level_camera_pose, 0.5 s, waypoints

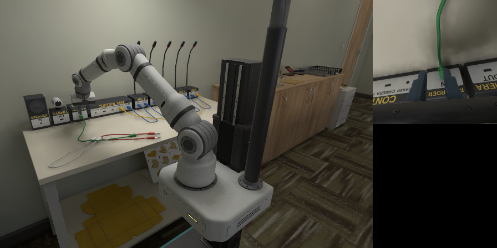R -551 427 1156, -23 90 37, -85 0 -53, 28. Base. Camera 1301, 1 38 92, 100 -3 0
R362607539477590537415500447028 B500500500

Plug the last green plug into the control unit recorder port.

R391605524501590543400499504028
